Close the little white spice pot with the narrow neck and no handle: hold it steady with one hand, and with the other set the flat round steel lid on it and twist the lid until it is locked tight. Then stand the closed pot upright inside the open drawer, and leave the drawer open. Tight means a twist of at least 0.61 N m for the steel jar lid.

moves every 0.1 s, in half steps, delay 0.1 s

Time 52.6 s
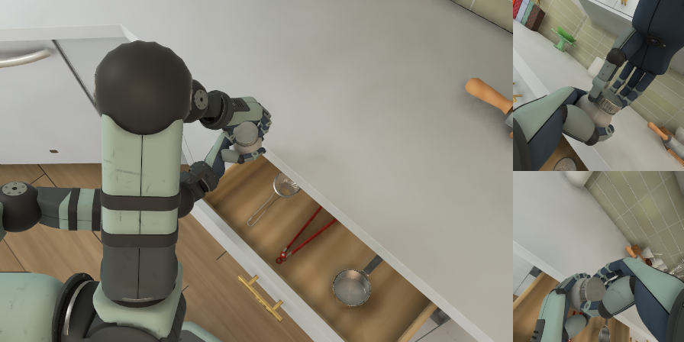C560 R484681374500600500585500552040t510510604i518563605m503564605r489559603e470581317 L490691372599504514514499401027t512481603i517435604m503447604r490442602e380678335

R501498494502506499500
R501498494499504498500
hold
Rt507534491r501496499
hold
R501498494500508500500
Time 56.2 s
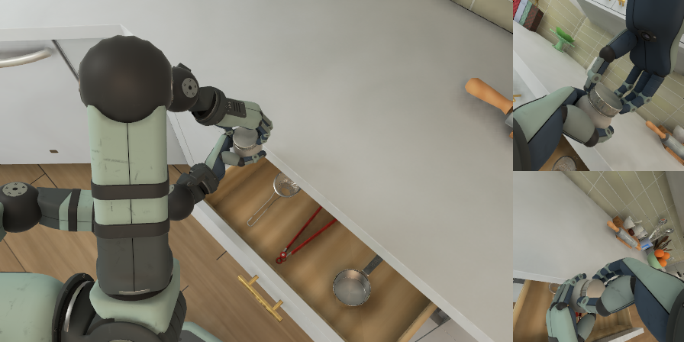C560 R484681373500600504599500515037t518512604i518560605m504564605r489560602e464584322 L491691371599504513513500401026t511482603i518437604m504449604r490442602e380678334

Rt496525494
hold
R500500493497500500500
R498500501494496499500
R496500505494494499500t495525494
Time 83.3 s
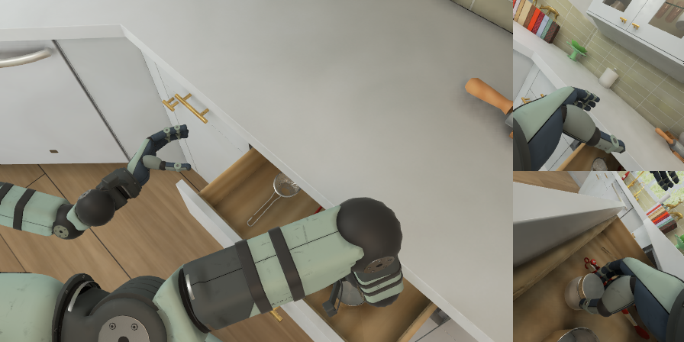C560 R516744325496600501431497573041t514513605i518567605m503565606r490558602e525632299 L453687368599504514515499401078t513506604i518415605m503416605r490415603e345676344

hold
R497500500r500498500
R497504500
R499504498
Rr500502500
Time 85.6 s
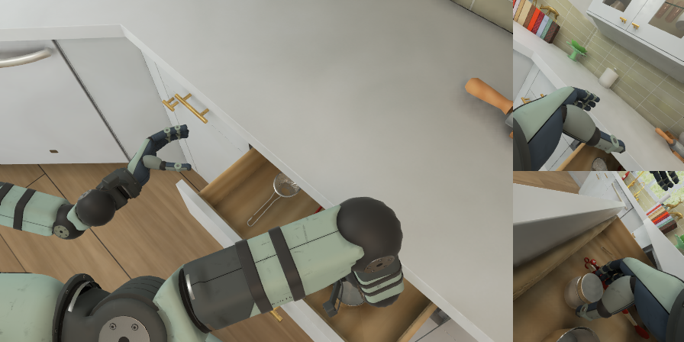C560 R516742325496600501431497573061t512503605i518576606m503576606r490576602e524628301 L453687368599504514515499401078t513506604i518415605m503416605r490415603e345676344

R496402498
R496390498e464410511
R492386496
R488386489
R484390484501500502500
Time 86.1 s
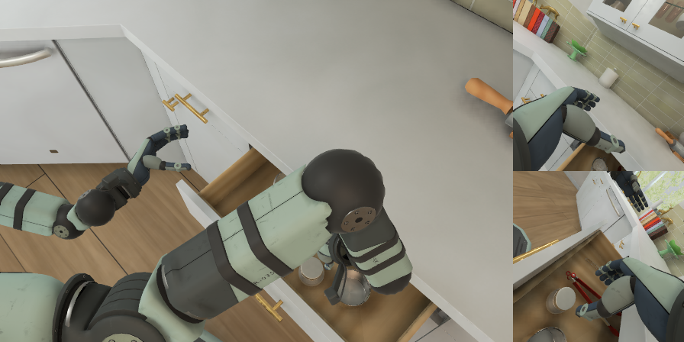C560 R515717325497600501432497573061t512503605i518576606m503576606r490576602e516609304 L453687368599504514515499401078t513506604i518415605m503416605r490415603e345676344

R480398482
R481418484
R486444488
R493468493
hold
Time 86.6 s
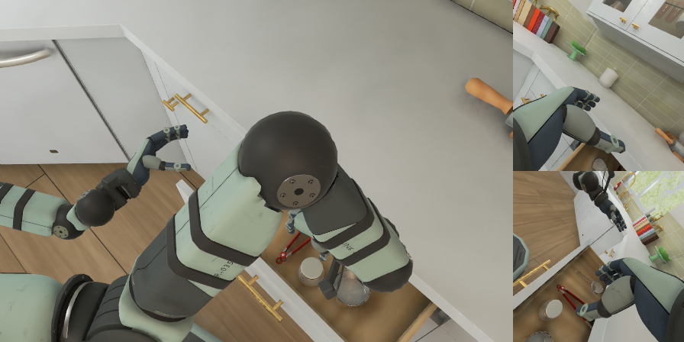C560 R511692321496600502432496573061t512503605i518576606m503576606r490576602e502590302 L453687368599504514515499401078t513506604i518415605m503416605r490415603e345676344

hold
hold
R496498498
hold
hold
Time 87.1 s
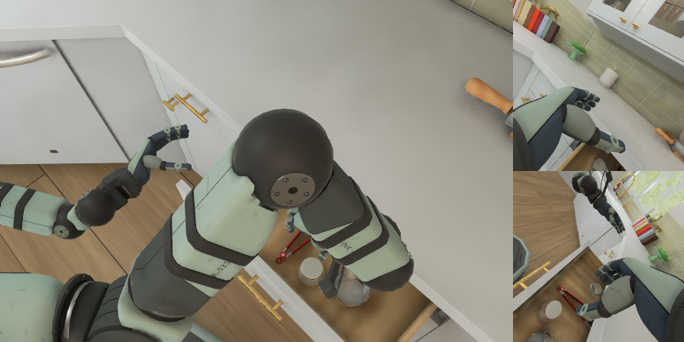C560 R511692321496600501431496573061t512503605i518576606m503576606r490576602e501589302 L453687368599504514515499401078t513506604i518415605m503416605r490415603e345676344

hold
hold
hold
hold
hold
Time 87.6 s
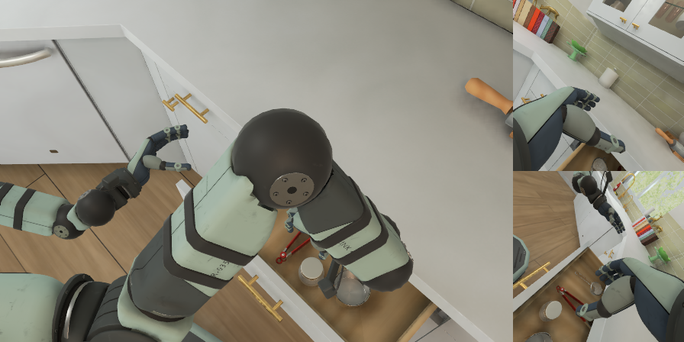C560 R511692321496600501431496573061t512503605i518576606m503576606r490576602e501589302 L453687368599504514515499401078t513506604i518415605m503416605r490415603e345676344

hold
hold
hold
hold
hold
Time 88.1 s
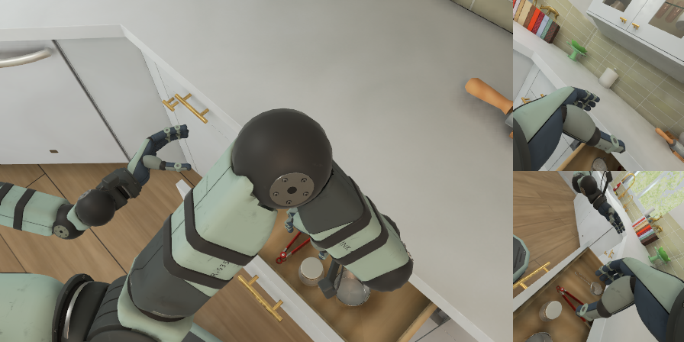C560 R511691321496600501431496573061t512503605i518576606m503576606r490576602e501589302 L453687368599504514515499401078t513506604i518415605m503416605r490415603e345676344

done
